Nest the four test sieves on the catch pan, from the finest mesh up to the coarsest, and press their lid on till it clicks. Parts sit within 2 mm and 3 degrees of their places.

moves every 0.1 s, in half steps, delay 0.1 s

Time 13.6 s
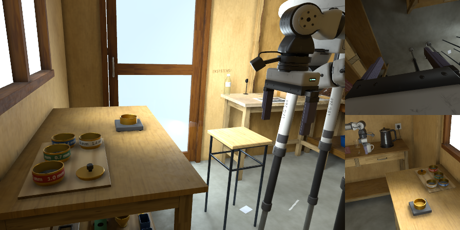C515 R570543389500600500465500594110e658496396

hold
B504499500
B513497500
B526495500
B539492500
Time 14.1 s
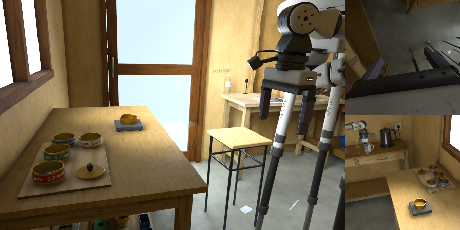C515 R567542388500600500465500594110e656496396

B549490499
B556488499
B560487500
B560487500
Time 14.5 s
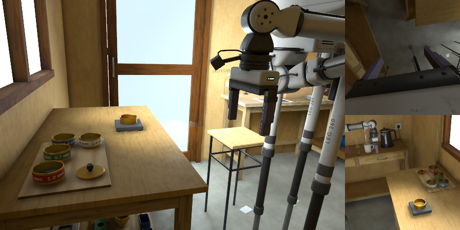C515 R544543385500600500465500594110e636497393

B557488500
B552489500
B543491500
B532493499
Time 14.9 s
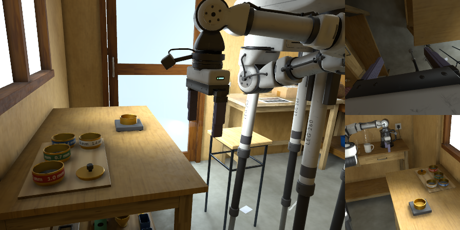C515 R519543381500600500465500594110e610496389

B520496499
hold
hold
hold
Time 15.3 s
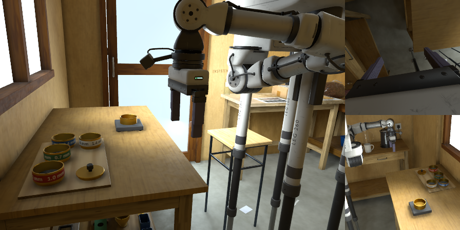C515 R511543380500600500465500594110e600496388

hold
hold
hold
hold
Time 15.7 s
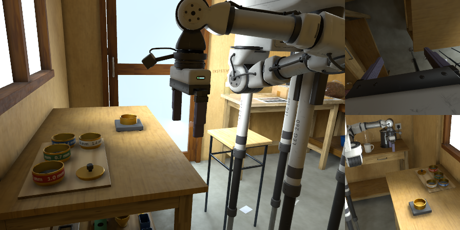C515 R512543380500600500465500594110e600496388

R473502519500496500484
R446504541500492500500
R427508554500492500500e431482486
R419512560500492500500e419480486
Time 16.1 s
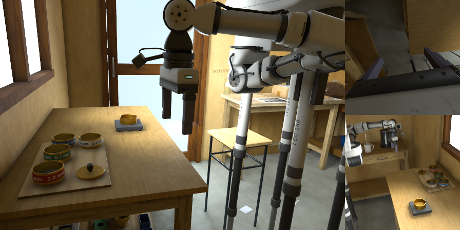C515 R504543386500600500462500592110e595496386

R415514563500492500500e411486487
R415518563500492500500e407494489
R415522563500492502500e403528483
R415526563500492502500
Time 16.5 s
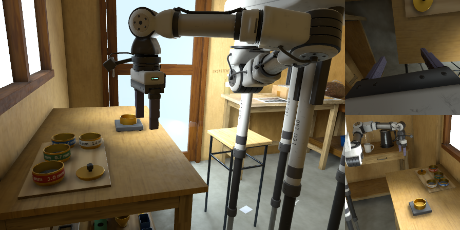C515 R485547399501600499456501590094e575492383

R417528563500490500500
R417528563500490500500
R417528563500492502500e405508515
R417530561500492502500e407506521
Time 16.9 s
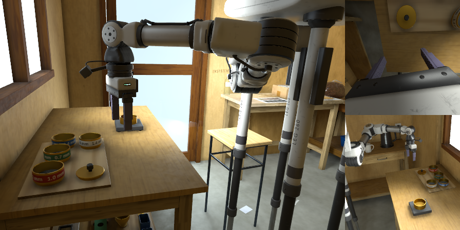C515 R469552411501600500451501587094e553497382

R419532560500492502500e407508527
R419532560500492500500e408512533
R417532561500492500500e406516539
R417532561500492502500e412520541
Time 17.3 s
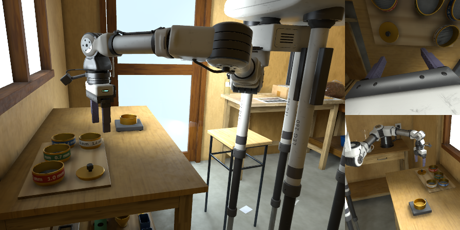C515 R448560426501600500445501583094e532499388

R419532560500492502500e414522547
R417530561500492502500e419522552
R417530561500492502500e421524558
R417530561500492502500e421524566
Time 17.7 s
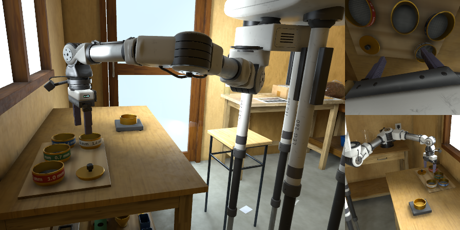C515 R430567440501600500439500579094e513504399

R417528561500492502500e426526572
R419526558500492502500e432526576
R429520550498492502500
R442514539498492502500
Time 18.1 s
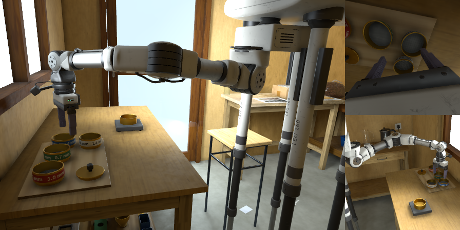C515 R412573453501600500434500576094e496509415

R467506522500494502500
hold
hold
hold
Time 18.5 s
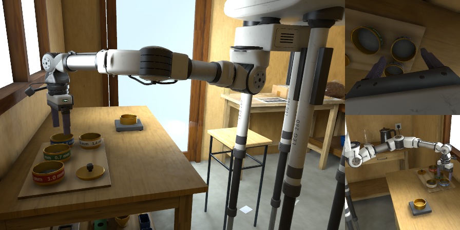C515 R406574457500600500432500573094e490512424

hold
R474512503
R454526504
R464542504
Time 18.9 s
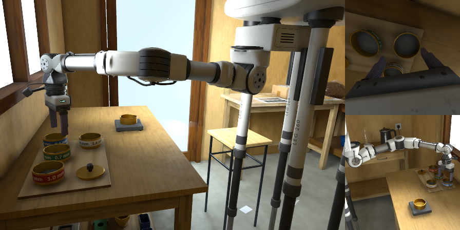C515 R403576457500600500432500573094e489513425

R484548501
R496538500
R498528500500500500472e498508504
R498516500
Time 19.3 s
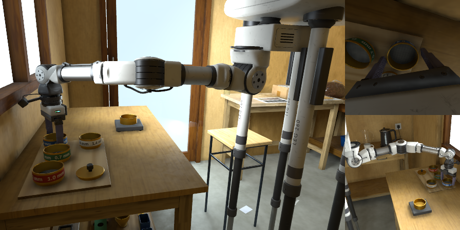C515 R399585457500600500432500573094e485519431

R500506500
hold
hold
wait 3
R504478504
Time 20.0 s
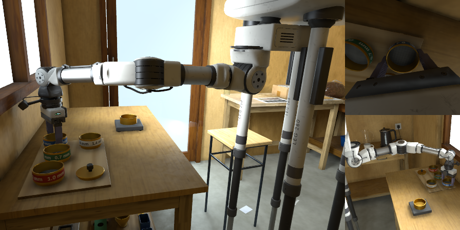C515 R399586457500600500432500573076e485520432

R511454511
R528440533
R547444556e517458477
R558456569e517460479
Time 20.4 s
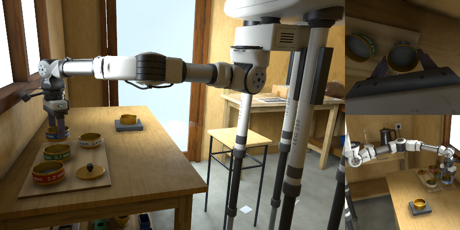C515 R402578461500600500432500573076e486515429

R562466575e513470485
R566476577e510472491
R566482577e508476496
R566486579e504480502
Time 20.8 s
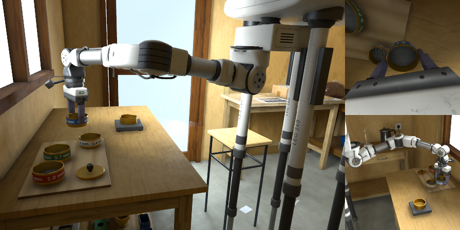C515 R415570477500600500432500573076e490508426

R566488579e500482508
R568492578e499486510
R568492578e495486516
R566496579e493488520
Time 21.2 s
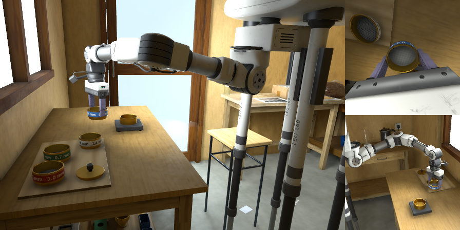C515 R430568494499600500432500573076e490504427

R566500579e490490529
R566502579e488492533
R564502577e488492535
R556504567e488496533
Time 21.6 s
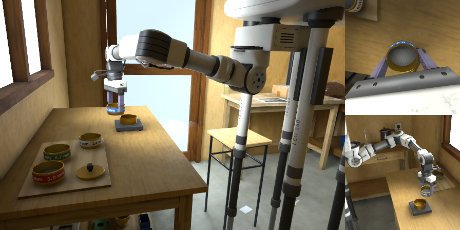C515 R443568509500600499432500573076e488501433

R543506552e490498529
R523504527e495500514
R508502508e500500502
hold
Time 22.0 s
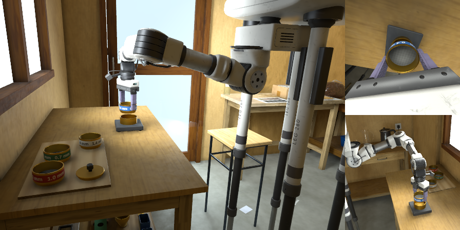C515 R454569522499600499432500573076e485500439

hold
R498512498
R500526496
R500528496
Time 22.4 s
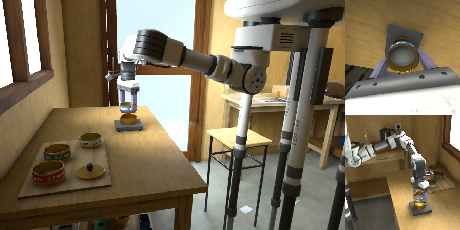C515 R454570522500600500432500573076e485501439

R500522498
R500518500
R500516500500500500517
hold
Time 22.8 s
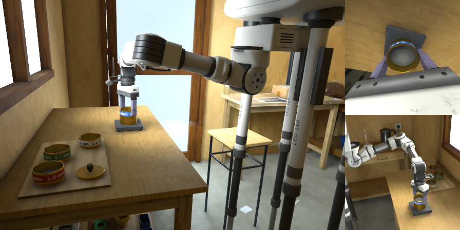C515 R454575522500600500432500573076e485504438

R500502500
hold
hold
hold
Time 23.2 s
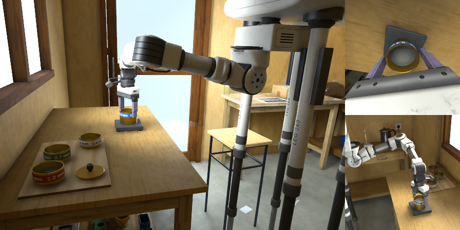C515 R454576522500600500432500573093e485505438

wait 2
R498474496e506482496
R495450488e511470489
R482448461e517476473
R468462434e523486453
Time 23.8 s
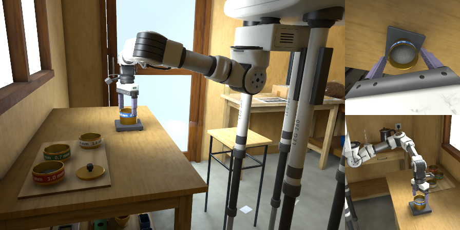C515 R453573521500600500432500573093e486501437

R459480414e527496442
R457494406e527504442
R455502404e527508444
R455508404e525510451
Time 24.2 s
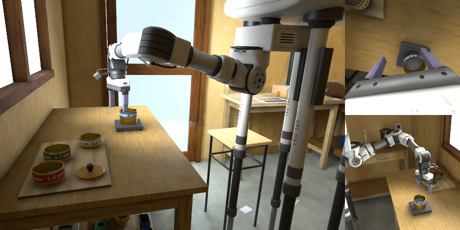C515 R445566503500600500432500573093e491500426

R457512402e524510457
R457512402e524512459
R455512404e520516465
R455514406e516518471
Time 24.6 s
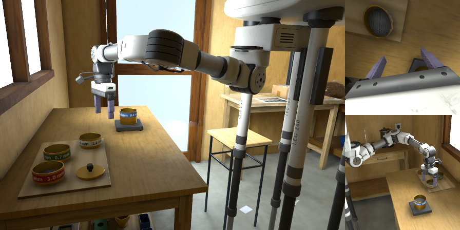C515 R436568482500600500432500573093e497502416

R457514406e517512475
R457512404
R455512404
R455514404
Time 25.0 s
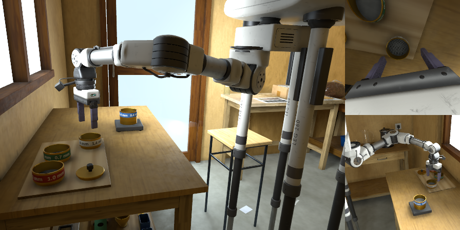C515 R426571461500600500432500573093e500506410

R455512404e506512492
R457510406
R464506420
R471504437
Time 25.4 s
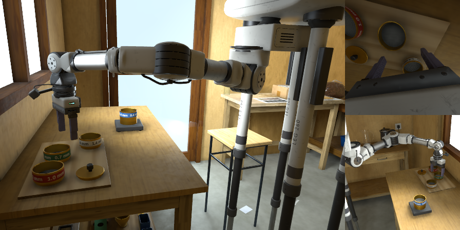C515 R417573440500600500432500573093e501510409

R482500465
hold
R500500500
hold
